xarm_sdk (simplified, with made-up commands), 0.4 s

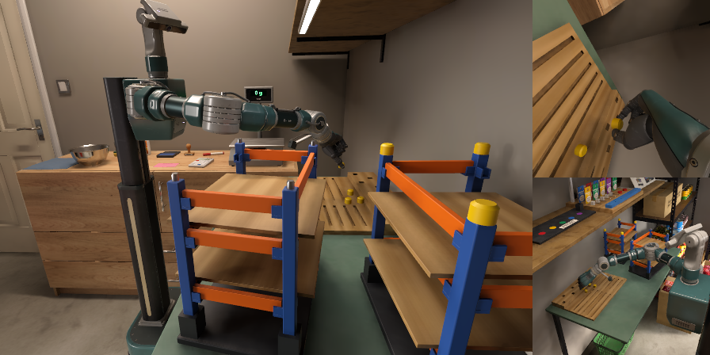R 723 -67 110, 59 -9 -80, 15 99 0, 8, tips 15 30 124, 16 63 125, 6 44 69, -10 41 61, -21 40 55. Base. Camera 510 -1111 400, -6 95 -31, 100 5 -2
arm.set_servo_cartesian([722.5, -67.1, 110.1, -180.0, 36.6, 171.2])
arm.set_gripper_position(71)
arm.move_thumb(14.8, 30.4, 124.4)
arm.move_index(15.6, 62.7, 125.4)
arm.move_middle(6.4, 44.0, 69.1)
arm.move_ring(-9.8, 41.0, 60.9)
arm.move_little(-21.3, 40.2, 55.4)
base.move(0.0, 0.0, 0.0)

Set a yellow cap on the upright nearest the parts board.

arm.set_servo_cartesian([692.0, -155.5, 152.0, -180.0, 36.4, 172.5])
arm.set_gripper_position(0)
arm.move_thumb(15.2, 35.0, 123.0)
arm.move_index(15.7, 58.7, 124.0)
arm.move_middle(6.3, 43.9, 68.9)
arm.move_ring(-9.9, 41.1, 60.6)
arm.move_little(-21.3, 40.2, 54.4)
base.move(-0.1, 0.0, 0.0)
